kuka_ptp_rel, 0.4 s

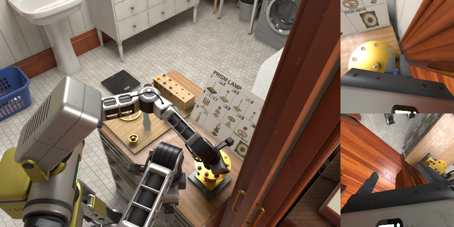R joints 133 30 -102 95 -52 97 -117, 389 -110 399, 0 0 -100, 0 100 0, 110. L joints 88 21 -91 77 -122 75 70, 621 100 176, 52 9 -85, 17 -99 0, 12. Torso joints 445. Base. Camera 378 -453 1151, 3 66 -75, 100 -5 0

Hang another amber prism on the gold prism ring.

L: PTP_REL {A1 -1.16, A2 0.08, A3 -0.50, A4 -0.22, A5 -0.86, A6 -1.35, A7 0.00}
L: GRIP(25.4)
